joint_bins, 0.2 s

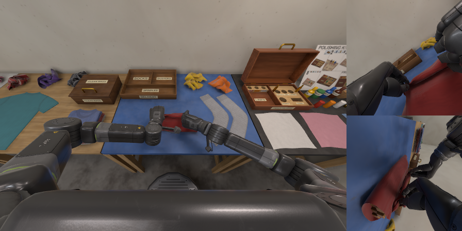R joints 23 44 -58 117 5 -30 -30, 442 -84 70, 86 -1 -51, 1 100 0, 0, tips 17 44 125, 21 57 125, 3 50 127, -12 47 122, -27 48 110. L joints 56 32 -98 114 -14 -84 98, 459 65 69, 47 0 -88, -88 1 -47, 0, tips 15 -40 125, 21 -53 126, 4 -49 125, -12 -47 122, -27 -49 110. Torso joints 361. Base. Head 0 54. Camera 66 -1 623, 58 0 -82, 0 -100 0

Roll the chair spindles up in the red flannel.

119 127 132 129 116 132 129 0 128 128 128 128 128 128 128 128 128 128 128 128 128 128 128 126 128 127 130 123 126 129 1 128 128 128 128 128 128 128 128 128 128 128 128 128 128 128 128 128 128 128 128 128
